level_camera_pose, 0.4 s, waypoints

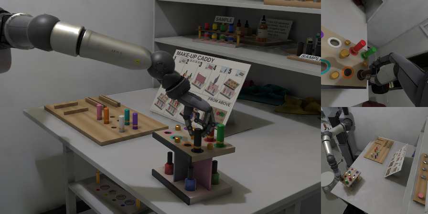R 104 376 1003, 1 100 -2, 100 -1 0, 15, tips 12 25 105, 20 52 106, 5 53 105, -8 36 47. Base. Camera 1327, 1 30 96, 100 -2 0
R526594501501600498600499500015t500500500i500500500m500500500r500500500 B500500500

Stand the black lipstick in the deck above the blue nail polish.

R526594501501600499600499500028t500494500i500507500m500506500r500499505
